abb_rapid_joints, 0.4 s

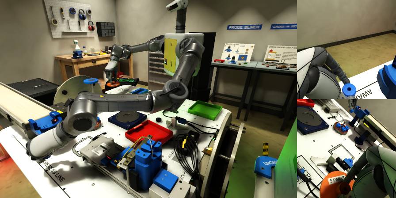R joints 61 54 -63 134 55 -65 40, 530 -50 119, 0 0 -100, 59 81 0, 11, tips 15 32 134, 17 70 135, 7 48 68, -11 47 60. L joints 41 54 -18 60 69 -49 34, 803 549 67, 28 -51 -81, -89 -46 -1, 12, tips 15 -31 134, 17 -70 135, 7 -48 68, -11 -46 61. Torso joints 711. Base. Camera 564 1048 450, -24 -88 -40, -97 26 0
T_ROB_R: MoveAbsJ [61.0,53.6,-63.2,133.6,55.4,-64.9,40.1], vmax, fine, tool0;
T_ROB_R: g_MoveTo 11.3;
T_ROB_R: Set_thumb [15.5,31.6,133.9];
T_ROB_R: Set_index [16.5,69.9,135.2];
T_ROB_R: Set_middle [7.4,48.4,67.6];
T_ROB_R: Set_ring [-10.8,46.8,60.4];
T_ROB_L: MoveAbsJ [40.9,53.6,-18.0,60.4,68.8,-49.1,33.7], vmax, fine, tool0;
T_ROB_L: g_MoveTo 12.2;
T_ROB_L: Set_thumb [15.3,-30.5,133.7];
T_ROB_L: Set_index [17.1,-69.9,135.2];
T_ROB_L: Set_middle [7.1,-48.1,68.2];
T_ROB_L: Set_ring [-10.6,-45.8,60.9];
Set_torso [711.0];
Set_base [0.0,0.0,0.0];

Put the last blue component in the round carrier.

T_ROB_R: g_MoveTo 0.0;
T_ROB_R: Set_thumb [17.5,42.5,130.9];
T_ROB_R: Set_index [17.8,58.5,132.1];
T_ROB_R: Set_middle [7.4,48.5,67.6];
T_ROB_R: Set_ring [-10.8,46.9,60.4];
T_ROB_L: MoveAbsJ [26.0,59.9,-12.9,85.9,70.1,-51.9,41.0], vmax, fine, tool0;
T_ROB_L: g_MoveTo 0.0;
T_ROB_L: Set_thumb [16.1,-39.9,131.2];
T_ROB_L: Set_index [18.3,-59.7,132.5];
T_ROB_L: Set_middle [7.1,-48.1,68.1];
T_ROB_L: Set_ring [-10.6,-45.8,60.8];
Set_base [0.0,-0.1,0.0];
